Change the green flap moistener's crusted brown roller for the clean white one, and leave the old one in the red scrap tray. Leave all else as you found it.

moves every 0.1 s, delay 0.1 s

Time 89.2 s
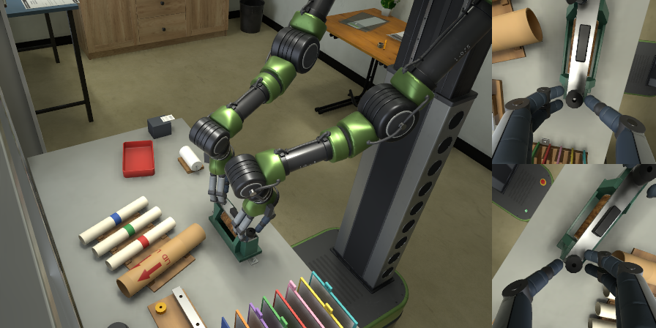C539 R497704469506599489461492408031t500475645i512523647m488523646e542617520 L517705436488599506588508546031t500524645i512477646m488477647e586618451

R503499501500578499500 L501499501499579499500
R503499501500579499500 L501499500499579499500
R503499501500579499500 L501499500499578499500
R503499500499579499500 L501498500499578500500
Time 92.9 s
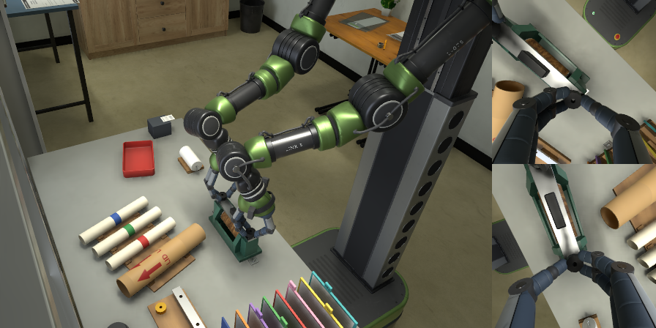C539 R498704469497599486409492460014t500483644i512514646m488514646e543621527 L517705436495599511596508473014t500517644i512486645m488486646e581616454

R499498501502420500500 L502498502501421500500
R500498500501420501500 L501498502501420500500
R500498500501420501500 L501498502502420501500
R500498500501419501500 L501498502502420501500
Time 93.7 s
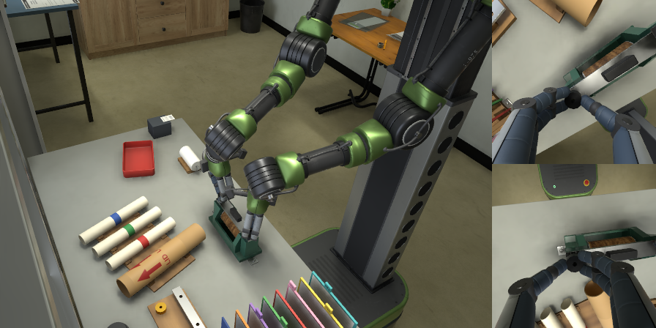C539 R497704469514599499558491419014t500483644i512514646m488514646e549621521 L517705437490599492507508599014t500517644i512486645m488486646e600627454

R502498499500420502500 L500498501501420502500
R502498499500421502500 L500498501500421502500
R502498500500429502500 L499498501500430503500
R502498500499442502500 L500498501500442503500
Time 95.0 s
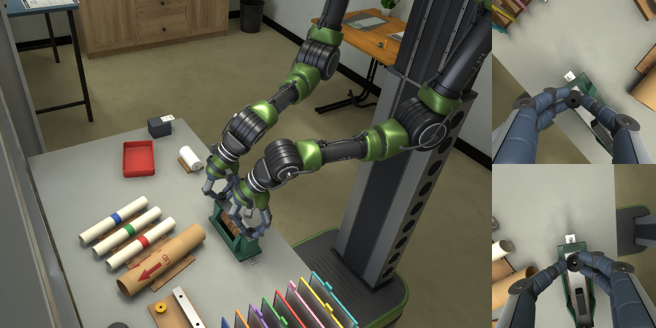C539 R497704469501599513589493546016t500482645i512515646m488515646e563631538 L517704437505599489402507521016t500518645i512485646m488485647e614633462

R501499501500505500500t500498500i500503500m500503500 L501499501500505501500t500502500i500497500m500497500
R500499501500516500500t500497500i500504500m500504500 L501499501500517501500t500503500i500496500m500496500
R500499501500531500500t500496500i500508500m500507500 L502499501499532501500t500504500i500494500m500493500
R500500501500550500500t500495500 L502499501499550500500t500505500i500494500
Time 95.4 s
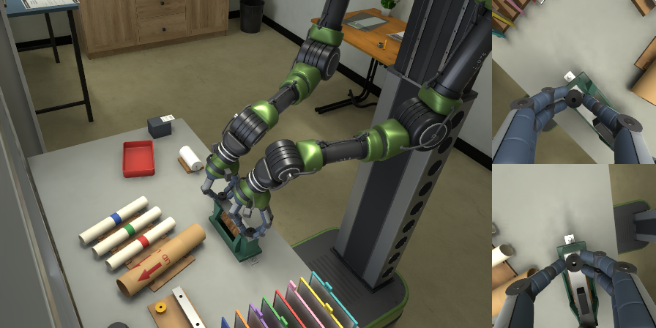C539 R497704469503599513593493537022t500479645i512518647m488518646e562631538 L517704437504599488405507530022t500521645i512482646m488482647e614633462

R499499501500564500500t500497500 L502499500500564500500
R499499501500573501500t500499501i500502500 L501499500501573500500t500501501i500497501
R499499502500577501500 L500499500501577500500m500499500
R500499502501579501500 L500498500501579501500m500499500
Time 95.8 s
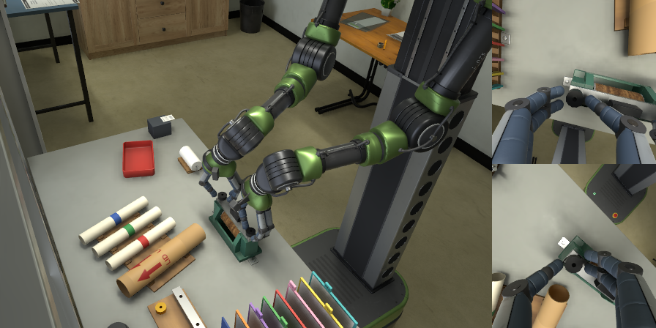C539 R497704469511599507595492469031t500475645i512524647m488523646e557627530 L518705437496599488447508584031t500525645i512477646m488477647e610631459

R500498503501579500500 L501498500501579500500
R500498503501579500500 L502498500501579500500
R501498504501578500500 L502498501501579499500
R502498503501578500500 L501498501500578499500
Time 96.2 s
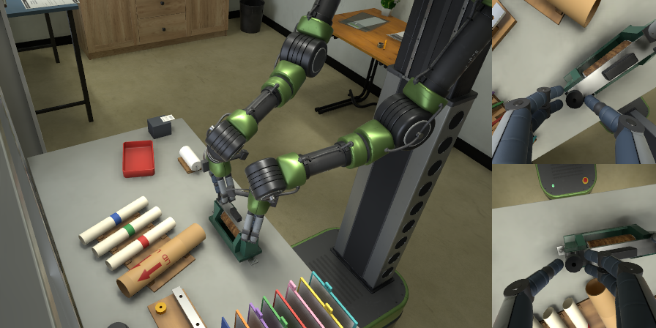C539 R497704469512599496535492407030t500476646i512524647m488523646e548620520 L517705436487599496532508595031t500524646i512476647m488477647e599626453

R502498503501578500500 L501498501500578499500
R502498503500578500500 L501498500500578499500
R502498502500578499500 L501498501500579499500
R503499502500578499500 L501498500500579499500
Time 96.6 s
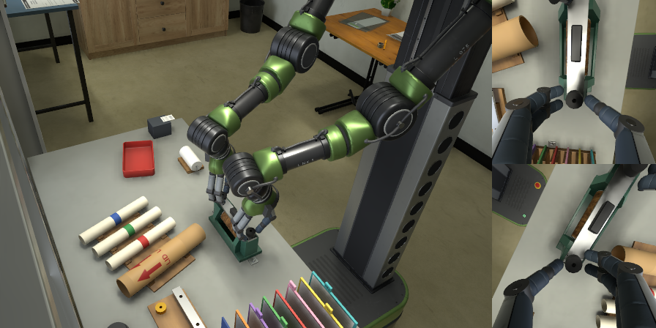C539 R497704469505599488451492413030t500476646i512524647m488523646e542617519 L517705436489599507593508536031t500524646i512476647m488477647e586619451

R503499501500579499500 L501499501499579499500
R504499501500579499500 L501499500499579499500
R503499501499579499500 L501499500499578499500
R503499500499578499500 L501498500499578499500
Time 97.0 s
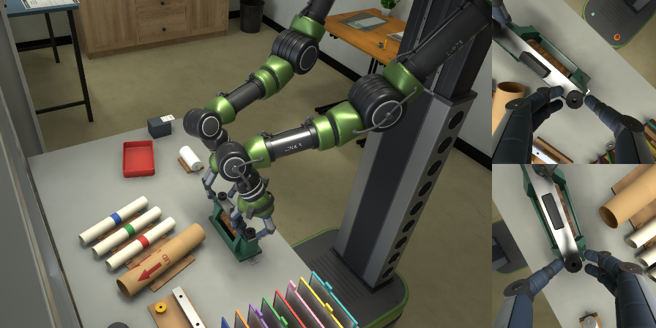C539 R497704469494599489402492483030t500476646i512524647m488523646e544622528 L517705436498599513587508451031t500524646i512476647m488477647e581616455

R503499500499578499500 L500498501499578500500
R503499499499579500500 L501499501499579500500
R502499499499579500500 L501499501499579500500
R502499499499579500500 L501499501499579500500
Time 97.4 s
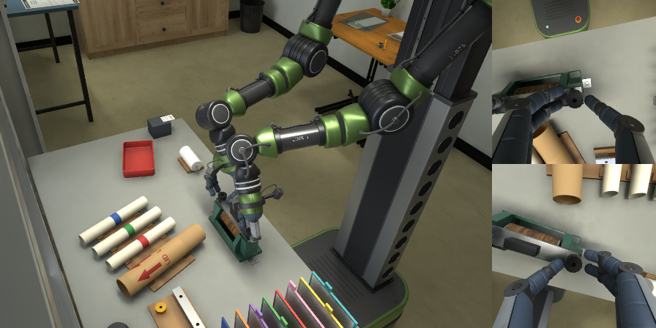C539 R497704469487599498424492565030t500476646i512524647m488523646e553629538 L517705436509599510517508402031t500524646i512476647m488477647e589622461

R501499498499577500500 L501499501499577501500
R501499498499568500500 L501499500499568501500
R501498497498556501500 L501499500499556501500
R501499498498537501500 L500499499499537501500
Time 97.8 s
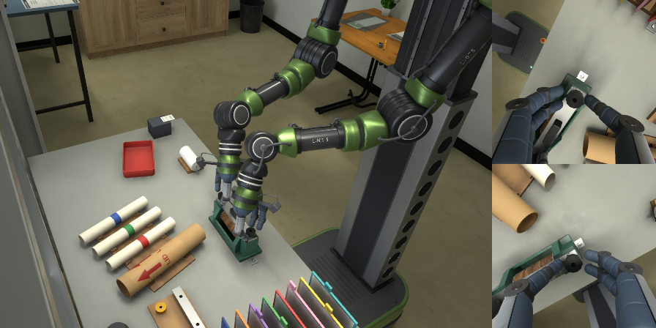C539 R497704469490599508497492600030t500476646i512524647m488523646e561632543 L517704437513599500439508421031t500524646i512476647m488477647e603629463

hold
hold
hold
R501499501
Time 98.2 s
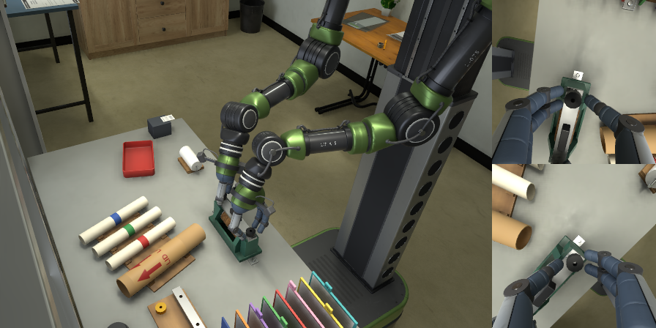C539 R497704468491599508521494598030t500476646i512524647m488523646e563633544 L516704436512599496422507438031t500524646i512476647m488477647e607631463

hold
Rt500506500i500495500m500496501 L502499501t500494500i500506500m500505500
R501499501501501500500 L502499501500501500500
R501499501501502500500t500506500i500495500m500496500 L501499501500502500500t500494500m500505500
Rt500506500i500495500m500494500 L501499501500503500500t500494500i500506500m500505500
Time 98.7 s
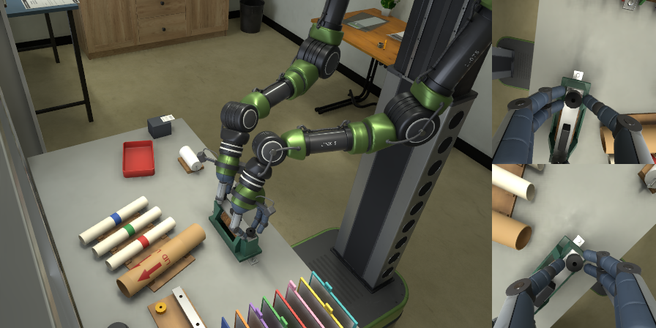C539 R497704469491599509521493598024t500479646i512521647m488521647e564633544 L517704436512599496422507438024t500521646i512480647m488479647e608631463

R501499500500502500500t500501500i500495500m500494500 Lt500499500i500506500m500505500
R501499501500503500500t500500499i500495500 L501499501500502500500i500506500m500505500
R501499501500495500500t500502499i500499500m500499500 L501499501500494500500i500501499m500502500
R501500501500479500500t500512496i500495498m500494497 L501499500500479500500t500489496i500506497m500505498
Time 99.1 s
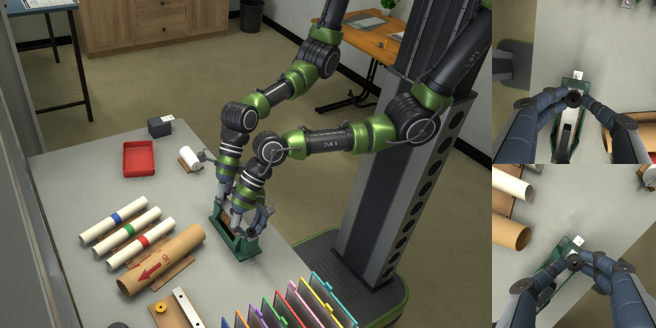C539 R497704469492599509523493597019t500481646i512516647m488517647e564633544 L517704436512599496420507440018t500519646i512484648m488484647e608631463

R501500501500460500500t500520492i500489495m500488495 L501500499500460500500t500480492i500512495m500510496
R501500502500442500500t500525489i500484493m500484493 L501500499500442500500t500475488i500516493m500515493
R502499503500429500500 L502499500500430500500t500477489
R502499503499422500500t500522490 L502499500499423500500t500478490i500516493
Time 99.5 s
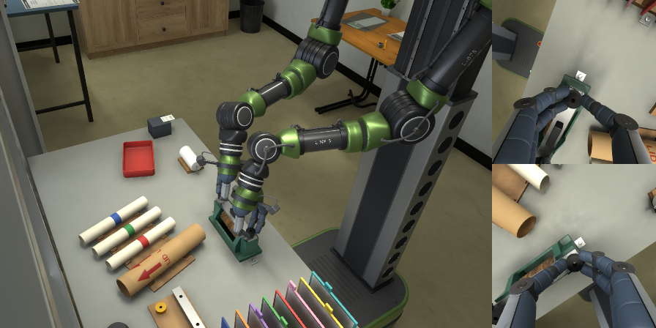C539 R498704469489599507489492599015t500483645i512515646m488515646e562633544 L517705436513599501445508417015t500517645i512485646m488485646e603629463

R501499503499420499500 L503498500499421500500
R500499503499420499500 L503498500499420499500
R500498503500420499500 L503498500500420499500
R500498503500420499500 L503498501500420499500
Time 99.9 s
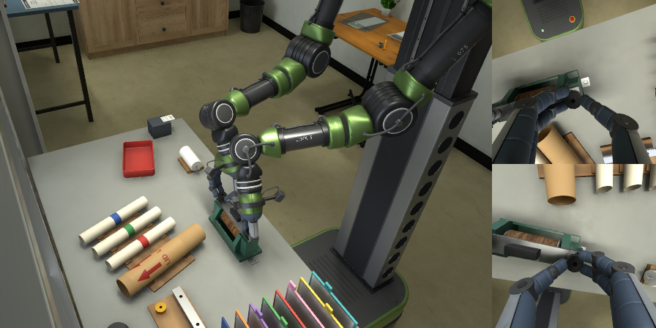C539 R498704469487599496417492556014t500483645i512515646m488515646e553629538 L517705436507599510528508404014t500517645i512486646m488486646e590623461

R499498502500420498500 L503498501500420499500
R499498502501420498500 L503498502500420499500
R499498502501420499500 L502498502501420499500
R499498501501420500500 L502498502501420499500
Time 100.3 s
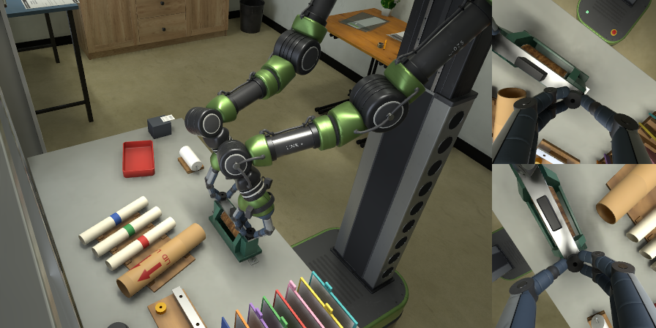C539 R498704469496599487405492471014t500483645i512515646m488515646e544622528 L517705436496599512592508462014t500516645i512486646m488485646e582616455

R499498501501420500500 L502498502501420499500
R499498500501420500500 L501498502501420500500
R499498500501419500500 L501498502502420500500
R499498499502419501500 L501498502502420501500
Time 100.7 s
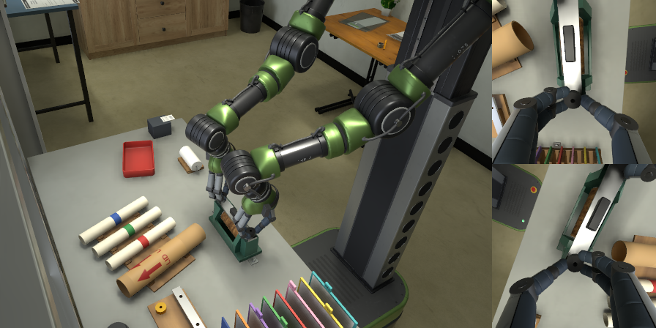C539 R497704470507599488462492408014t500483645i512515646m488515646e542617520 L517704436489599504587508548014t500517645i512486646m488486646e586619451

R500498499501419501500 L500498502502420501500
R500498499501420501500 L500498502501420501500
R501498499501420501500 L500498502501420501500
R501499499501420501500 L500498502501419501500
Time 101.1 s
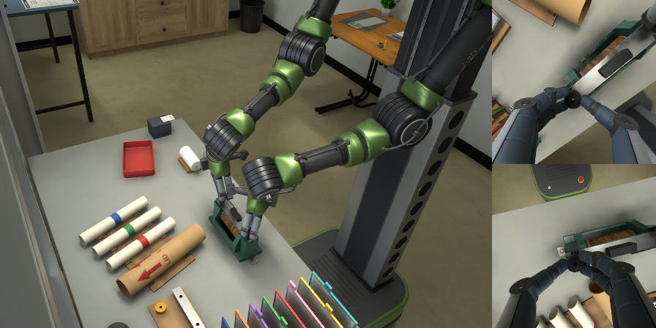C539 R497704469513599498548491413014t500483645i512515646m488515646e548620521 L517704437489599494518508598014t500517645i512486646m488486646e599626453

R502499499500419502500 L500498501501419502500
R502499499500419502500 L500499501500419502500
R502499499500425502500 L500499501500425502500
R502499500500434502500 L500499501500435502500
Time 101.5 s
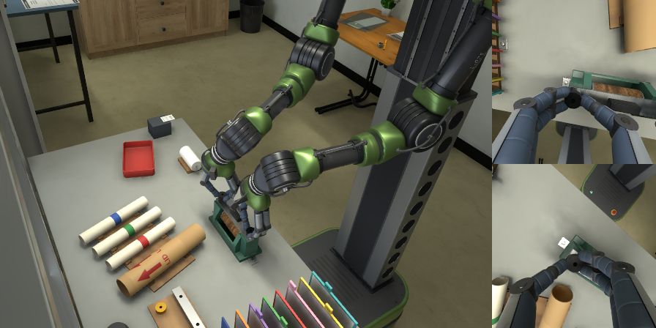C539 R497704469510599509598491483014t500483645i512515646m488515646e557628530 L517704437499599488434509575014t500517645i512486646m488486646e610631459

R502495500499452502500 L500495500500452503500
R501488500499471501500 L501489500500472502500
R501482501 L501482501
R501479501 L501478501
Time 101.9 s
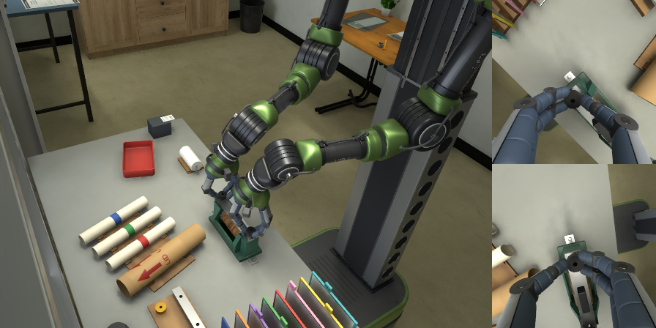C539 R497703469502599513590493543014t500484645i512515646m488515646e562631538 L517703437505599489403507524014t500516645i512486646m488486646e614633462

R501482501 L501481500
L500488500
R500494500
Lt500480491m500516493
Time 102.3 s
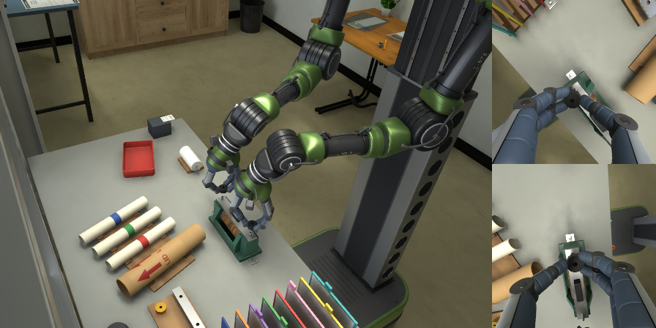C539 R497697469501599512588493546014t500484645i512515646m488515646e563632539 L517698437505599489402507521013t500516645i512485646m488485646e615633462

hold
hold
hold
hold
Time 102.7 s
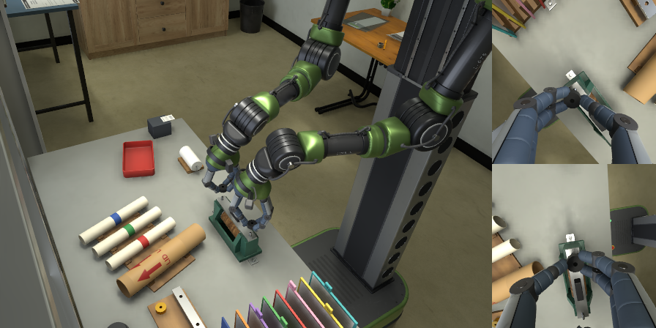C539 R497697469501599512588493546014t500484645i512515646m488515646e563632539 L517697437505599489402507521013t500516645i512486646m488485646e615633462

R495499506500502500500 L500499493500498500500
R488499513500504500500 L498499484501497500500
R477499522500507500500t500520491i500484493m500484493 L495499470502494500500
R469501530500510500500 L492500459504492500500
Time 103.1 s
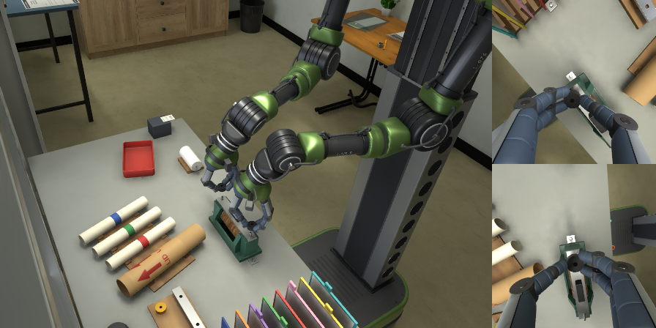C539 R496697470502599512589493545014t500484645i512515646m488515646e563632540 L517697435505599489402507519013t500516645i512486646m488485646e614633462

R463506536500512500500 L490505451504489501500
R462514537500513500500 L490514449505489500500
R471529529500510501500 L493528461503492500500
R482542519 L496541475
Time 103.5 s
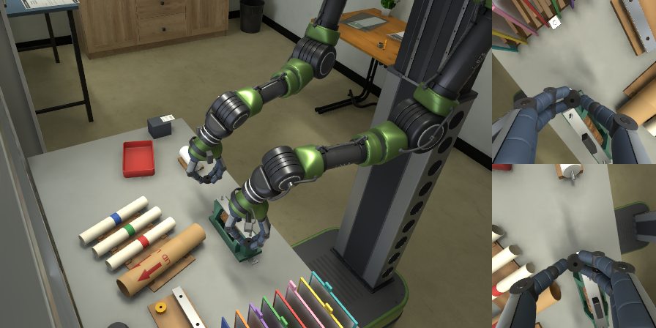C539 R484699480504599512594493534014t500484645i512515646m488515646e559631540 L514699421505600494401506509013t500516645i512486646m488485646e608630456

R492550510 L499549489
R498550505 L500549496
R501542502 L501541499
R501533501 L502531501
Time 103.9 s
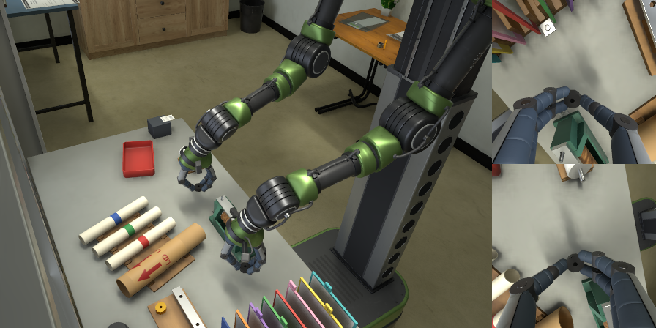C539 R479713484504599512596493529014t500484645i512515646m488515646e554630538 L513714414506600496400506506013t500516645i512486646m488485646e601627450

R501524500 L501522501
R501517500 L501516501
R502510501 L501509501
hold
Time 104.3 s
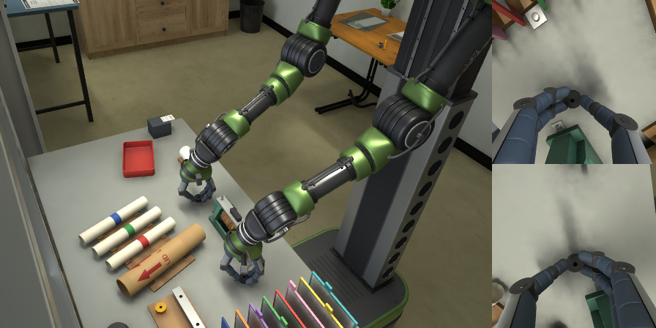C539 R479723484503599512596493529014t500484645i512515646m488515646e551627535 L513723414506600496400506506014t500516645i512486646m488485646e596624448

L501500501
Lt500481492i500517493m500517493
hold
hold
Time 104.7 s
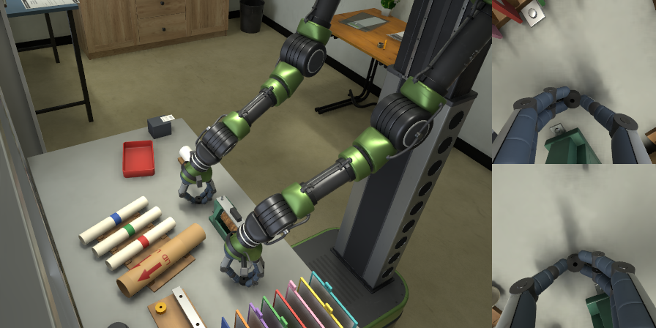C539 R479724484503599512596494529014t500484645i512515646m488515646e550627535 L513724414506600496400506506014t500516645i512486646m488485646e595623448

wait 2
R500499500 L501498501
hold
L501498501
hold
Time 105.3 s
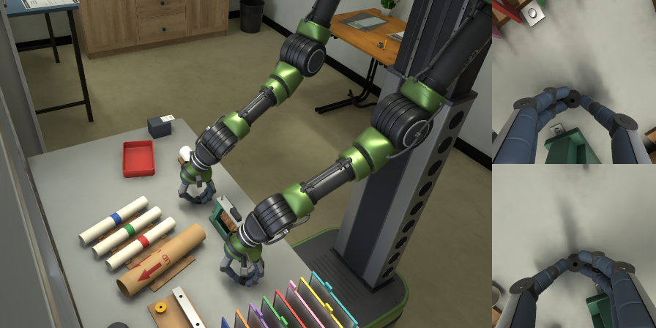C539 R479724484503599512596493529014t500484645i512515646m488515646e550627535 L513724414506600496400506506014t500516645i512486646m488485646e595623448

hold
Rt500510497i500492497m500492497 Lt500490497i500509497m500509497
R501499500500501500500t500499500i500499500m500499500 L501498501500501500500t500501500i500501500m500501500
R501499500500502500500t500498500i500501500m500501500 Lt500501500i500498500m500498500
R501498500t500498500i500503500m500502500 L501497501500502500500t500502500i500497500m500497500
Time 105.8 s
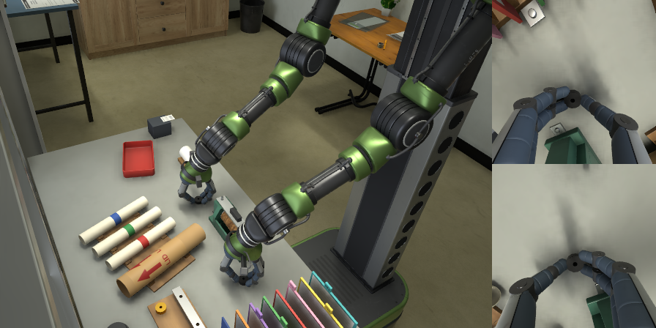C539 R479724484503599512596493528017t500482645i512516646m488516646e550627535 L513724414506600496400506506016t500518645i512485647m488485646e595623448

R501492501t500497500i500504500m500504500 L501491501t500502500i500496500m500496500
R500484501500501500500t500493500i500508500m500508500 L501483500500502500500t500507500i500491500m500492500
R501472501t500493500i500508500m500508500 L501472500500504501500t500508500i500491500m500491500
R501462501499501500500t500496500i500506500 L502464501500510500500t500506500i500494500m500494500
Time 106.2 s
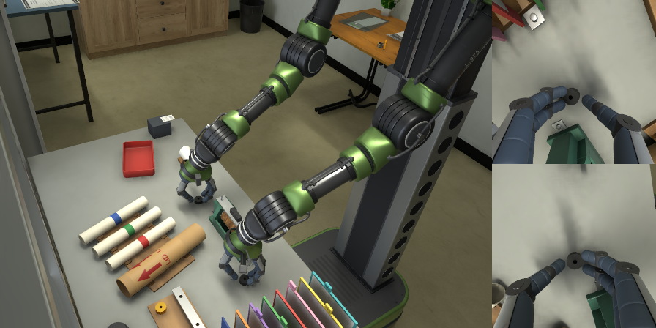C539 R479720484504599512596493527030t500475645i512522646m488522647e552628536 L513720414505600496401506509029t500524645i512477647m488477646e598625449

R502451502497502501500 L502465501500527500500m500498500
R505445505495503502500i500501500m500501500 L502469501500546499500
R512450512493504503500 L501474500501560499500
R519460519493504503500 L500475501501566500500
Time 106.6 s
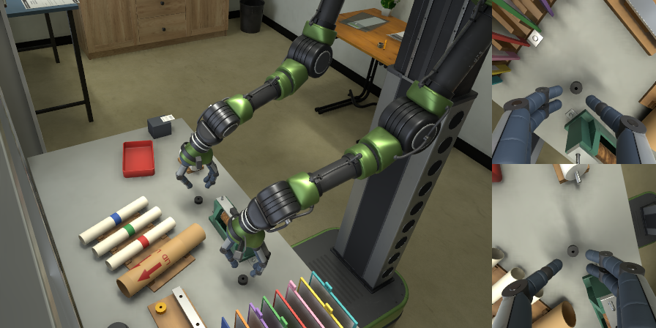C539 R479706485502600508597496525034t500474645i512525646m488525647e556631541 L514711414505600494408507540035t500526646i512475647m488475646e600626449

R522474522494504503500 L500476501501567500500
R520483520495503502500 L500476502501568500500
R513491514 L500477502501568499500
R507496507 L501479503500568498500
